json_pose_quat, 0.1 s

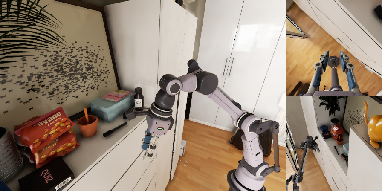R 545 1 43, 26 -7 -96, -9 -100 4, 35. Camera 631 328 375, -21 -90 -37, -97 23 0
{"arm": {"position": [0.545, 0.001, 0.043], "rotation": [0.027, 0.990, -0.041, 0.131], "gripper": 0.035}}

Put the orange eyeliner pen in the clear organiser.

{"arm": {"position": [0.563, -0.025, 0.064], "rotation": [0.047, 0.976, -0.062, 0.205]}}
